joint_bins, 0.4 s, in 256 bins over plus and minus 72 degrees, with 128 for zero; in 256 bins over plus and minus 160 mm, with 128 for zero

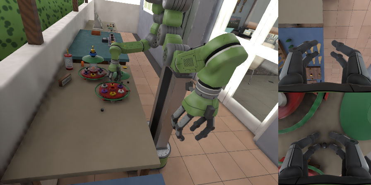R joints -19 -36 39 83 148 104 -42, 316 -112 15, 0 0 -100, -88 -48 0, 26, tips 19 -21 146, 18 21 146, -18 21 146, -18 -21 146. L joints 83 1 63 53 70 -160 -15, 133 655 269, 0 0 -100, -100 3 0, 36, tips 18 26 146, 18 -26 146, -18 -26 146, -18 26 146. Torso joints 838. Base. Camera 390 944 611, -22 -81 -54, -97 18 13

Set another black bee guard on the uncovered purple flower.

128 128 128 128 128 128 128 13 128 137 126 128 117 125 128 115 125 128 139 125 128 128 128 128 128 128 128 73 128 128 128 128 128 128 128 128 128 128 128 128 128 128 128 128
